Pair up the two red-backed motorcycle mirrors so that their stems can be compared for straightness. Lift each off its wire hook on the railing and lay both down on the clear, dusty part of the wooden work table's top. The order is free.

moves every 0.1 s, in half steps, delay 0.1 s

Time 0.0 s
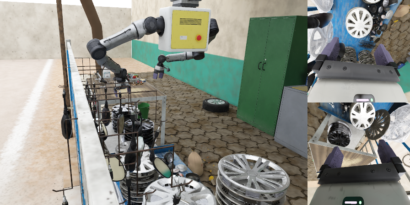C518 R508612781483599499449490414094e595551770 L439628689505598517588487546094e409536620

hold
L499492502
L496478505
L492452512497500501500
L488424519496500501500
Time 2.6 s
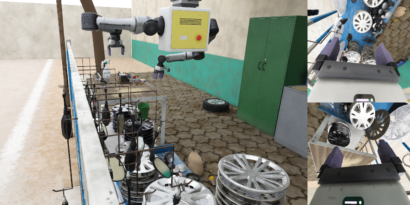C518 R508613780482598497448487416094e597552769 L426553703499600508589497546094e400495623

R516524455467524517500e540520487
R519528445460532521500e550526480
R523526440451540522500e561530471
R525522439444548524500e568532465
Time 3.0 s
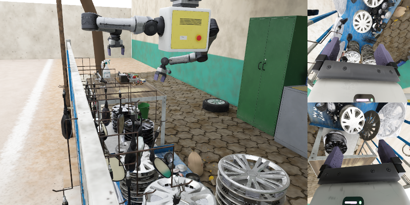C518 R512618770467592478436461433094e606557765 L426553703499600508589497546094e400495623

R531516442438558525500e578532459
R539510449432568523500e586530453
R544504461429574520500e592524447
R551502476428580517500e593518443
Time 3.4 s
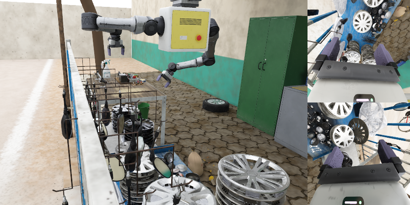C518 R518621759439569461428431489094e624563756 L426553703499600508589497546094e400495623

R563504492427586513500e596510440
R577508509426592508500e597502438
R588514521428592503500e595494437
R602522528431592499500e591486438
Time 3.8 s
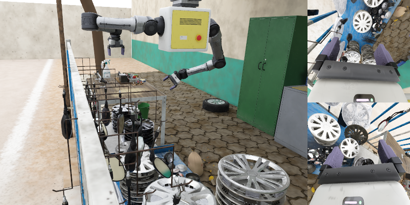C518 R532622759414546479452441565094e644564743 L426553703499600508589497546094e400495623

R614530531435592494500e585476443
R625538529438590491500e577470447
R628540521443584488500
R630542513448578486500
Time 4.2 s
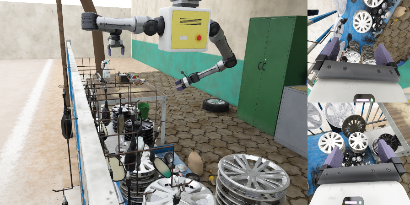C518 R556629764414549515506482598094e660558732 L426553703499600508589497546094e400495623

R626538506452570485500
R618536499459562483500
R604530495467552484500
R587524490473542485500
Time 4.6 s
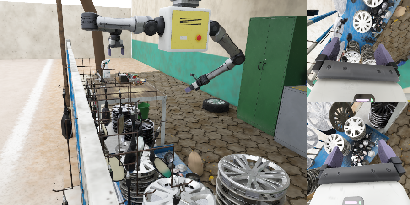C518 R582636765433566534552509585094e670550726 L426553703499600508589497546094e400495623

R568516490480534490500
R547510492486522491500
R525506495493512496500
hold
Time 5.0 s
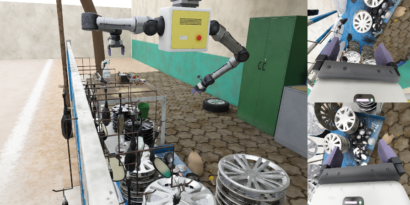C518 R595640763446575537570515570094e673546725 L426553703499600508589497546094e400495623

hold
hold
hold
hold
R500500500 B499500503
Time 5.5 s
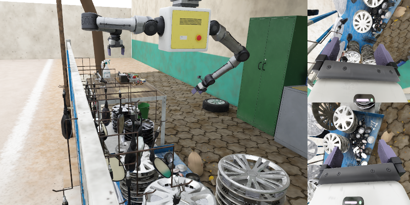C518 R595640763446575538570515570094e673547724 L426553703499600508589497546094e400495623

B499500508
B498500515
B496500520
B495500526
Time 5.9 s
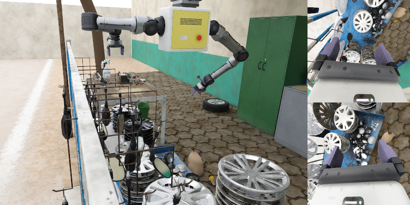C518 R592640764445575536568515572094e671547728 L425553698499600508587497549094e402495617

B494500531
B493501536
B492501540
B490501545
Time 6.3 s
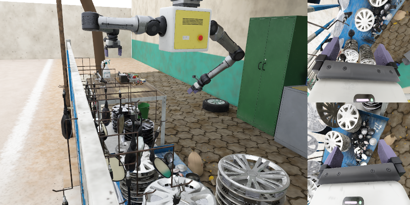C518 R582640765442575530560515579094e665547737 L422553683498600508582497558094e408495600

B489501551
B487502556
B486503560
B484505563
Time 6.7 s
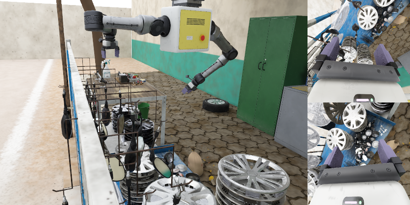C518 R567640764438575521547515587094e653547750 L422553658497600507572497570094e420495574

B483506568
B482506571
B481507574
B479510578
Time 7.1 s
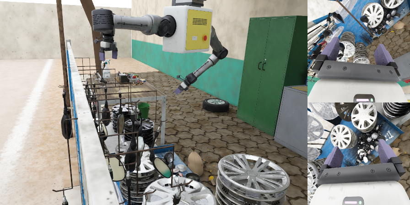C518 R547640758435575508529515595094e634547761 L427553625495600507556497583094e442495542

B478512581
B478514583
B478516585
B478518587
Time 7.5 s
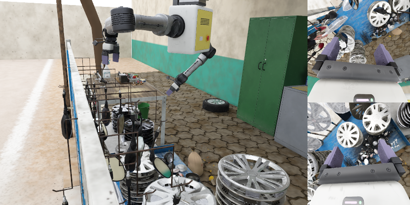C518 R524640743435575492506515599094e609547767 L439553586494600505535497593094e473495508

B478520589
B479521589
B480523591
B482524591
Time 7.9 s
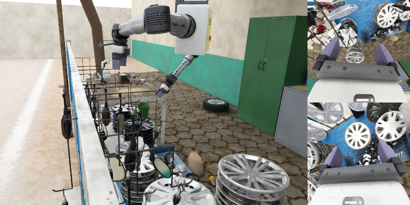C518 R503640720439575476480515597094e578547764 L460553545493600504510497599094e513495479

B484526591
B486527591
B487527590
B489527590
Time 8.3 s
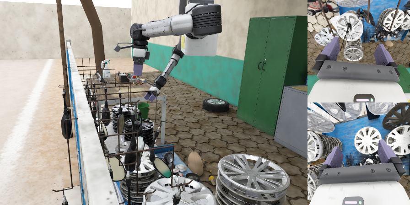C518 R484640689447575461456515588094e545547751 L488553510492600502484497599094e556495460

B491527588
B493527587
B495526585
B498524582
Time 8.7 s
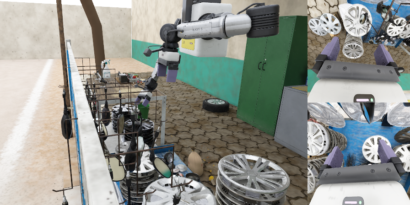C518 R472640655459575449435515575094e516547731 L521553483492600499460497592094e599495452

B499522579
B500521577
B501520574
B502518571
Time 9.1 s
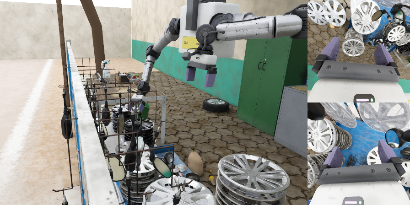C518 R465640624471575441420515558094e491547707 L551553466492600498441497580094e635495453

B502516566
L499500502 B503514562
B504513558
B504511554
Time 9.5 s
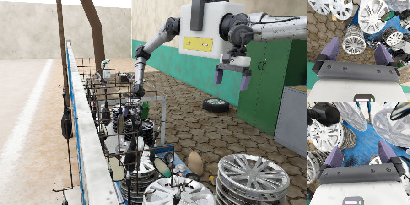C518 R464640598482575437411515543094e474547685 L577553459493600496427497568094e661495461

B503510550
B503508544
B503506540
B503505534
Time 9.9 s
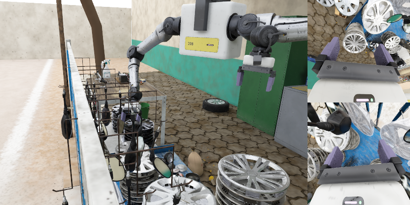C518 R464640580491575435406515531094e463547667 L595553456493600495419497558094e678496470

B502504529
B502504523
B501503518
B501502513
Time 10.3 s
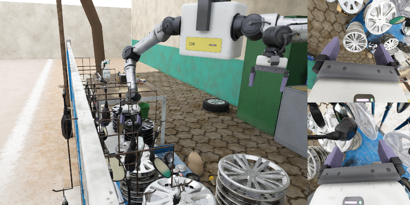C518 R466640570495575434404515524094e459547657 L605553457494600495415497552094e687496476

B501501508
hold
hold
hold
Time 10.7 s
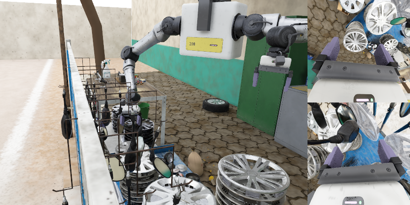C518 R466640568496575434404515522094e458547655 L607553457494600495414497551094e689496477

hold
hold
R485500493497504501468
R468500482493508502500
R452498458489514501500
